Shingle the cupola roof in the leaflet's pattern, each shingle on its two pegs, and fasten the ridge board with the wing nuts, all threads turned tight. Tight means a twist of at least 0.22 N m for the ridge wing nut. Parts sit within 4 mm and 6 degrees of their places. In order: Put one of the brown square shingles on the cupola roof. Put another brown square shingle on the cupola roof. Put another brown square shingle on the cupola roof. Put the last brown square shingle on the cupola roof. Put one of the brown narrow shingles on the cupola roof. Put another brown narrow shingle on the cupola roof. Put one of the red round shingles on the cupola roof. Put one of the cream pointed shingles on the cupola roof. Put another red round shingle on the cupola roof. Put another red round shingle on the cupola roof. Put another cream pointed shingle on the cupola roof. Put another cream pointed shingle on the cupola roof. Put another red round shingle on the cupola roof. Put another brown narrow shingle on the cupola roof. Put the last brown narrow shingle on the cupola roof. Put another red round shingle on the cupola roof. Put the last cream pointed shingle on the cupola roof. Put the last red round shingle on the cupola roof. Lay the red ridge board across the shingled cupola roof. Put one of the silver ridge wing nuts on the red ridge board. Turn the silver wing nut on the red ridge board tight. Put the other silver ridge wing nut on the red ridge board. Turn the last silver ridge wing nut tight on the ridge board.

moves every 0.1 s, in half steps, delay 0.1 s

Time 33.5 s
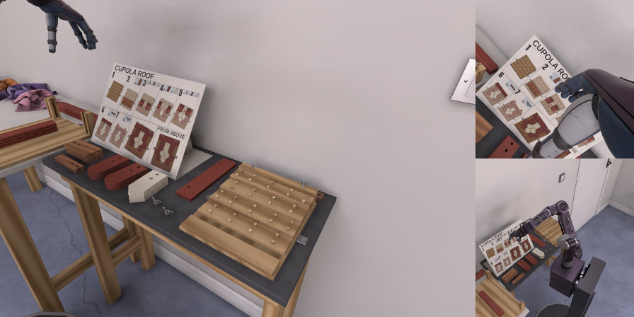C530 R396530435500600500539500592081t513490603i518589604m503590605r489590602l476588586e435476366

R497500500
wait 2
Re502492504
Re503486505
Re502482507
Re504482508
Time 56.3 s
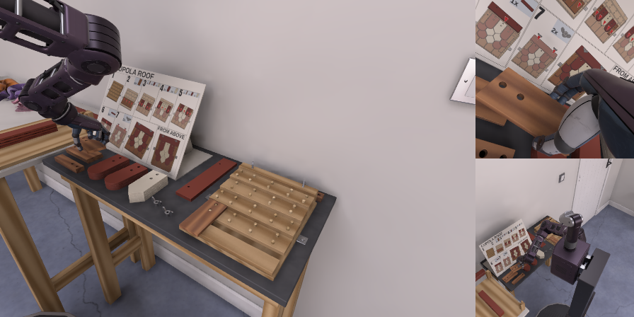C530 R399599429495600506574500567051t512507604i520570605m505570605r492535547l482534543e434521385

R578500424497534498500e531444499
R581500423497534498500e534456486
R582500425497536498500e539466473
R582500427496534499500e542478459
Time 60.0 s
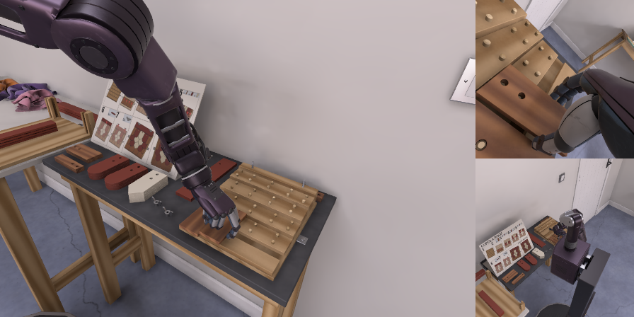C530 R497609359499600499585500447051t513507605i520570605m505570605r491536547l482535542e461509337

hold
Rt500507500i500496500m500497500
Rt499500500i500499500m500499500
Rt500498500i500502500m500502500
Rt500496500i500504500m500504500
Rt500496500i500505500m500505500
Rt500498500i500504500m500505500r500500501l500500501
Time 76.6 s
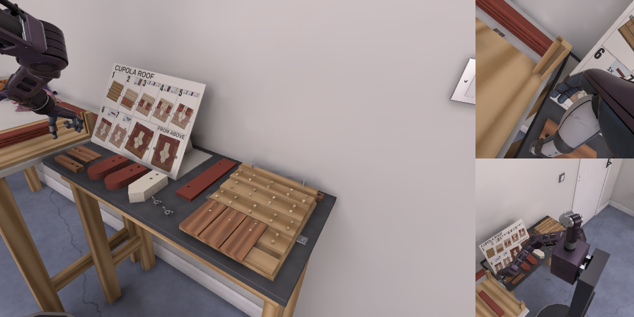C530 R363603459493600505555500583062t512502605i520576605m506576605r491534555l482533549e399526400

hold
hold
R501500498
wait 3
B499496500
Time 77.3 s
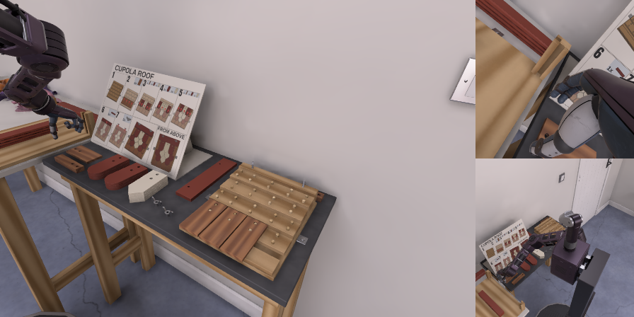C530 R363603459493600505555500583062t512502605i520576605m506576605r491534555l482533549e400526400

B497484501
B495469502
B493458503
B492454503
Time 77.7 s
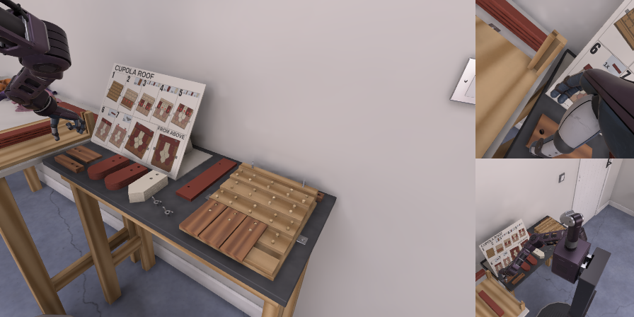C530 R367604456493600504555500583062t512502605i520576605m506576605r491534555l482533549e405526397

B493457503
B495468502
B497483501
hold
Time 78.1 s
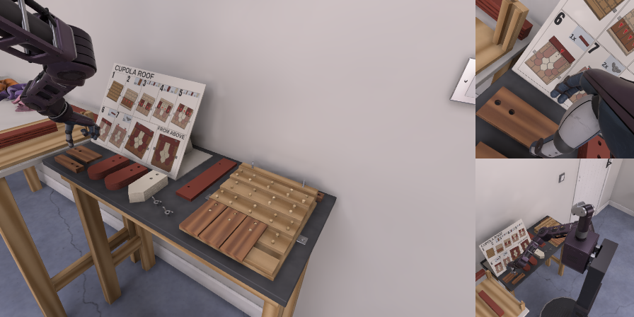C530 R383603445492600505555500584062t512502605i520576605m506576605r491534555l482533549e420526388

hold
hold
hold
hold
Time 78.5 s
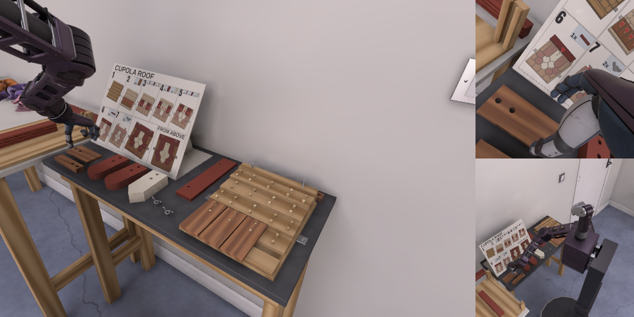C530 R382604446493600505554500584062t512502605i520576605m506576605r491534555l482533549e420526387

hold
hold
hold
R497520500t500501500
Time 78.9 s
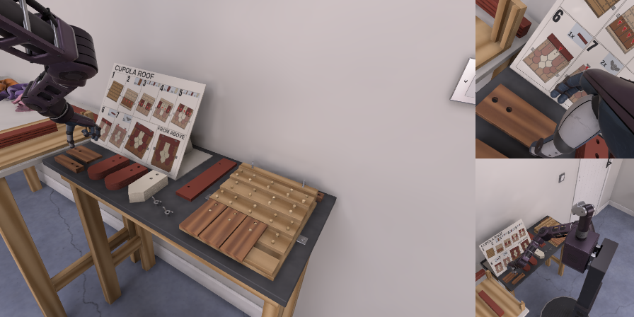C530 R383603445492600505554500584062t512502605i520576605m506576605r491534555l482533549e421526387

R497540503e475538480
R499546502e472546475
R498540499e475540477
R498530499e478530482
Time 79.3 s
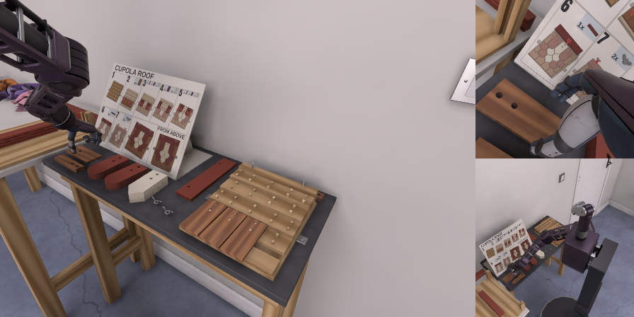C530 R383610446492600504555500584061t512502605i520576605m506576605r491534555l482533549e417532384

R500524497e483522486
R498516499e488516490
R498512499e489514491
R498508499e492512494
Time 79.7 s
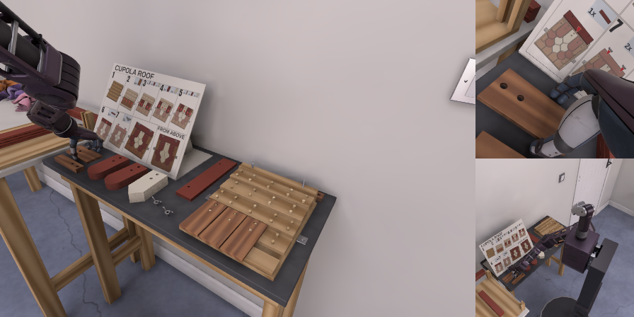C530 R383615446492600505554500584061t512502605i520576605m506576605r491534555l482533549e413537381

R498506499e494508495
Re495506496
hold
hold
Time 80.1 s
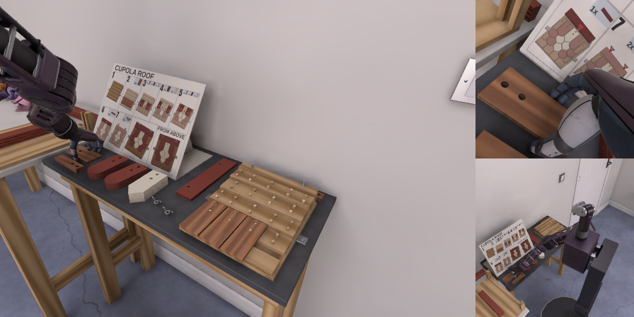C530 R383616446493600505554500584062t512502605i520576605m506577605r491534555l482533549e412538379

Rt500505500i500495500m500494501
hold
Ri500495500
Rt500504500i500495500m500495500
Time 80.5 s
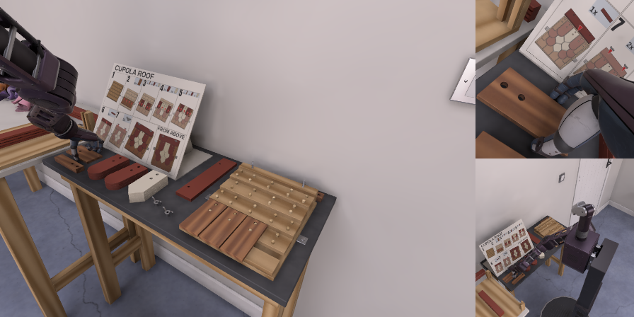C530 R383616446493600505554499584056t513506605i520573605m506575605r491534555l482533549e412538379

Rt500499500i499500500
Ri500501500m500495500
Rt500503500i500498500m500499500
Rt501509500i500495500m500497500r500500499l501500499
Rt501513499i499493500m500494500r500500497l501500498
hold
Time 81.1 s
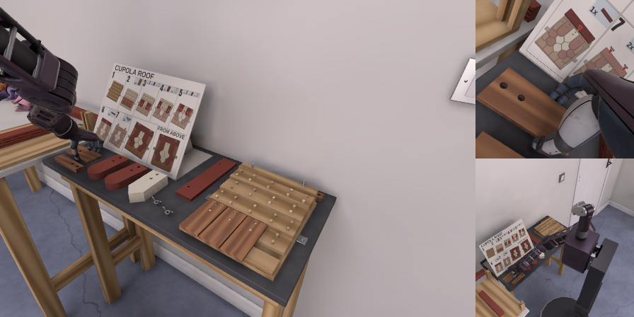C530 R383616446493600505554499584054t512507605i520572605m506574605r491534555l482533549e412538379

Rt501512499i499492500m499493500l501500498
Ri500490499r500500498l500500498
Rr500500498
Rr500500498l500500498
hold
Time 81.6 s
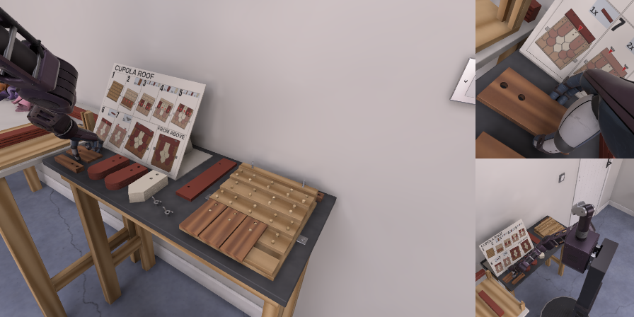C530 R383616446493600505554499584051t512509604i520571605m505573605r492534551l482533546e412538379

R498494496i499491500r500500498l500501498e507506495
R499482494e518508494
R509458492500504500500e541502494
R524440483500510500500r500501498l500501499
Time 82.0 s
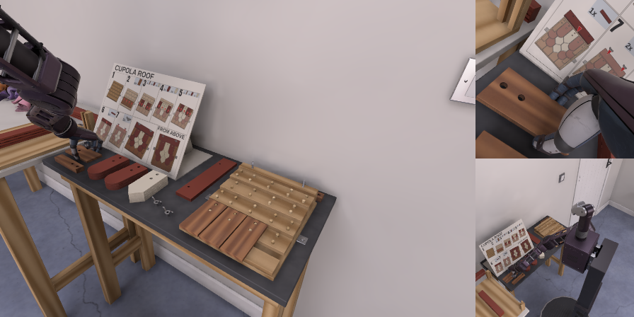C530 R383615446493600505554500584051t512508604i520571605m505572605r492534549l482534544e413539379

R545432467498516499500
R566436450498522499500e593482490
R575450442498526499500e594442514
R581470437498528499500e582404535
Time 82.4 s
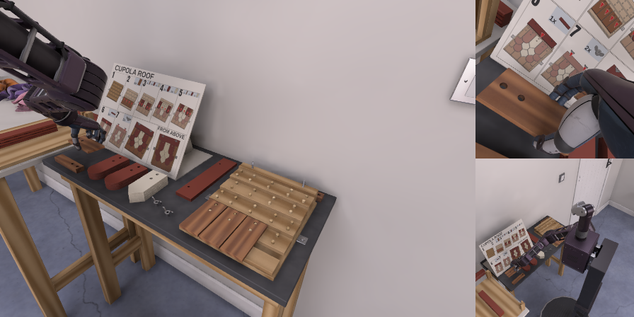C530 R392602439494600506563500578051t512508604i520571606m505571605r492535547l482535543e429537377

R588486435497528497500e567400531
R591496435495530496500t500513499i499492499m501496499r500501499e556422514
R588498435494530498500e548444500
R587498434496528499500e548452492
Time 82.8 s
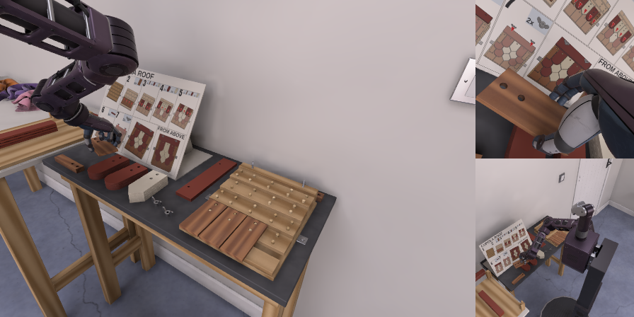C530 R409598427496600506577499564051t512508604i520571606m505571605r492535547l482535543e444520382

R588500435497528497500e548458485
R588500435497530497500e549468478
R588500435497530497500e549476470
R585498435496528499500e551482462
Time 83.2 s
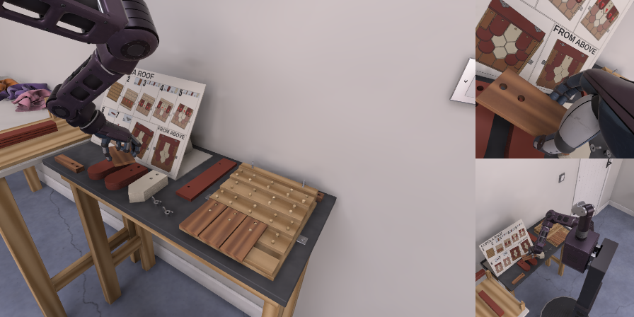C530 R427598413498600505588500548051t512508604i520571605m506572605r492536547l482535543e454511378

R584500437496528499500e552486455
R584500437497528497500e553488447
R583498436498528499500e551488443
R581498437498528499500t502513499m499495500r500501500
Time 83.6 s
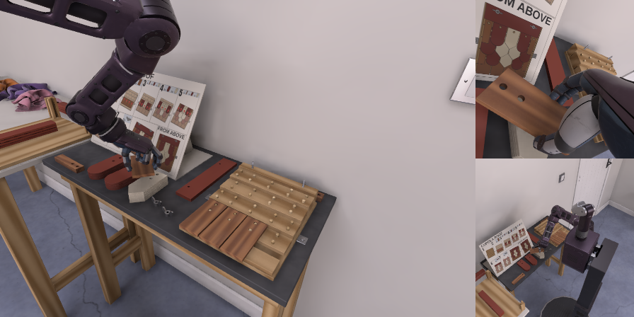C530 R445598400499600503596500529051t512508604i520571605m506572605r492536547l482535543e466508369

R583500436496528499500
R584500437496528499500
R583498438498528499500e540496422
R584498437498528499500
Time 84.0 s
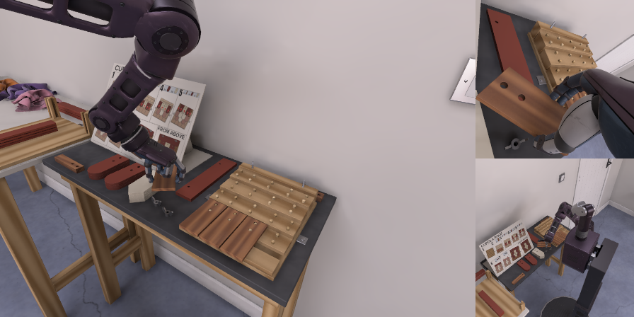C530 R463598387500600502600500509051t512508604i520571605m505572605r492536547l482535543e475506355

R584500437498528499500e530498419
R583498438498528499500e524498419
R581498437497526500500
R583498438497526500500
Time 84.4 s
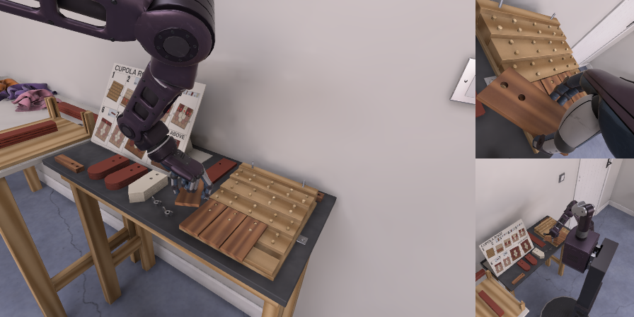C530 R481598374500600501599500489051t512508604i520571605m505572605r492536547l482535543e482505338

R583498438498528499500
R583498438498528499500
R584500437497528500500
R583504438497528500500
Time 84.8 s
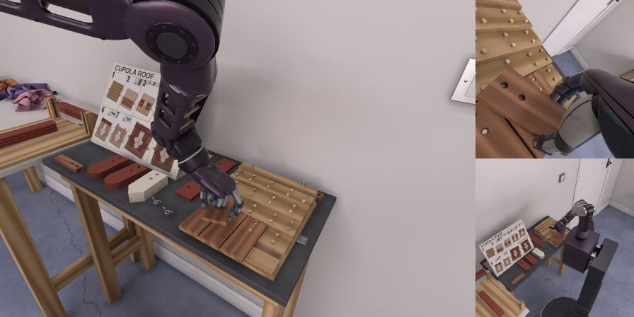C530 R499598361500600499595500469051t512508604i520571605m505572605r492536547l482535543e484503326

R582514440498526499500e498512470
R575524445498524499500
R558526454498520499500
R537522473500514500500
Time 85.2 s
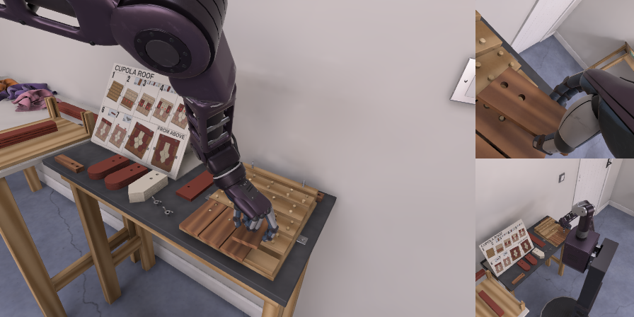C530 R516601348499600498588500452051t512508604i520571605m505572605r492536547l482535543e484504320

R517510488
R503502497500502500500
hold
hold
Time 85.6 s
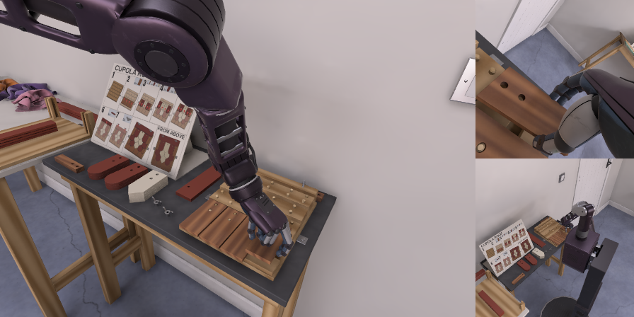C530 R521604344498600498584500446051t512508604i520571605m505572605r492536547l482535543e484506321

hold
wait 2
R496498502
hold
hold
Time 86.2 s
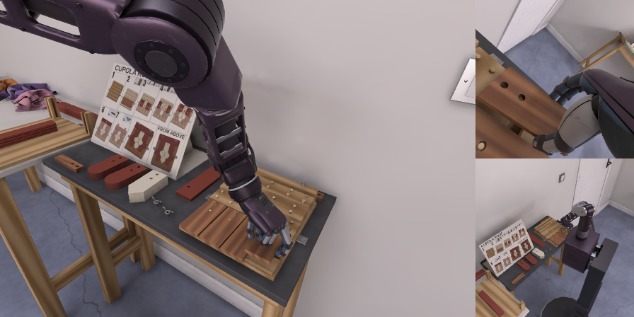C530 R521604345499600498584500446051t512508604i520571605m505572605r492536547l482535543e484506321

Rt500513499m501495499
hold
hold
R500502500497502500500
R500506500496504499500
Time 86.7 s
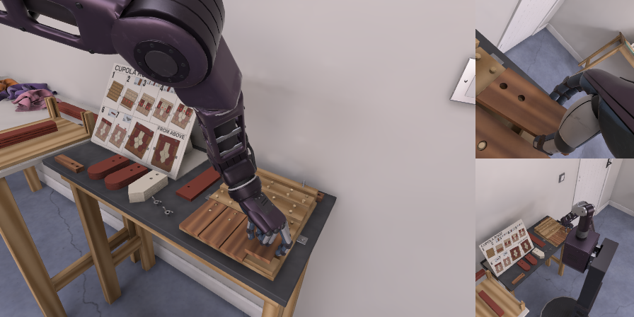C530 R521604345499600498584500446051t512508604i520571605m506571605r492536547l482535543e484506321

R500508500496504499500
R500508500
R497510500
R497512500
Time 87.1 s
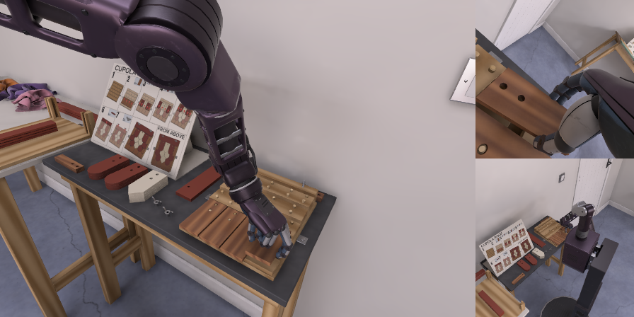C530 R522606345499600495583498444051t512508604i520571605m506572605r492536547l482535543e483508323

R498512499
R497508500
R497506500
hold
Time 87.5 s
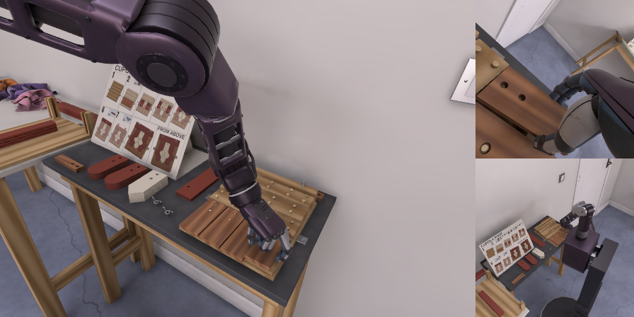C530 R521608344499600495583498444051t512508604i520571605m506572605r492536547l482535543e483510325

hold
Rt502513499m499495499
hold
hold
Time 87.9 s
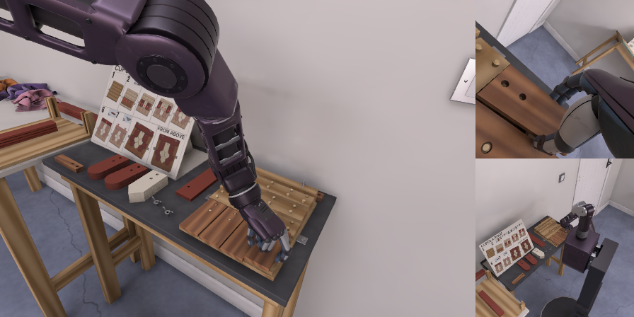C530 R521609345499600495583498444051t512508604i520571605m506571605r492536547l482535543e482510325

Rt500507500i500496500m500498500
Rt499500500i501500500m501500500
Rt500498500i500502500m501502500
Rt500496500i500504500m500504500
Rt500495500i499506500m500506500r500500501l500500501
Ri500504500m499503500r500497503l500500503
